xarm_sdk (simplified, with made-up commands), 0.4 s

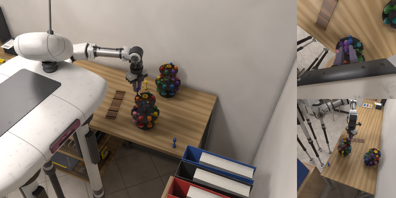R 638 -73 212, 1 1 -100, 90 -43 0, 17. Base. Camera -402 -706 1256, 65 35 -68, 48 -88 0
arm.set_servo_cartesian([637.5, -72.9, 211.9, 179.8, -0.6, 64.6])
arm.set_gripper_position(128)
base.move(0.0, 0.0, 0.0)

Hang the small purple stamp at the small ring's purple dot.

arm.set_servo_cartesian([634.2, -81.2, 210.6, 179.9, -0.2, 65.0])
arm.set_gripper_position(59)
base.move(-0.1, 0.2, 0.0)
